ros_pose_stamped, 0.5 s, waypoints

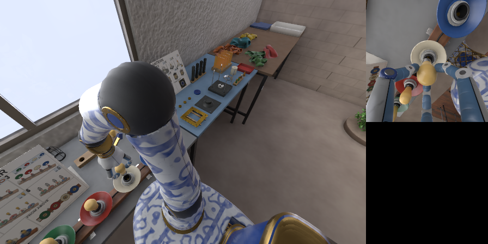R 362 54 996, 2 0 -100, -100 -2 -2, 37, tips 0 -26 146, 23 13 146, -23 13 145. Base. Camera -13 90 1602, 41 -51 -76, -78 -62 0
pose: {position: {x: 0.3619, y: 0.0541, z: 0.9961}, orientation: {x: -0.716, y: 0.698, z: -0.009, w: 0.006}}
gripper: {position: 0.0366}
thumb: {thumb_x: 0.0000, thumb_y: -0.0263, thumb_z: 0.1458}
index: {index_x: 0.0229, index_y: 0.0131, index_z: 0.1457}
middle: {middle_x: -0.0229, middle_y: 0.0126, middle_z: 0.1455}
base: {forward: 0.0000, left: 0.0000, turn_left: 0.000}

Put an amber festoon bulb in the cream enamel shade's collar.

pose: {position: {x: 0.3543, y: 0.0555, z: 0.9868}, orientation: {x: -0.721, y: 0.693, z: -0.005, w: 0.003}}
gripper: {position: 0.0220}
thumb: {thumb_x: 0.0000, thumb_y: -0.0157, thumb_z: 0.1416}
index: {index_x: 0.0096, index_y: 0.0053, index_z: 0.1395}
middle: {middle_x: -0.0108, middle_y: 0.0049, middle_z: 0.1398}
base: {forward: 0.0000, left: -0.0001, turn_left: 0.000}
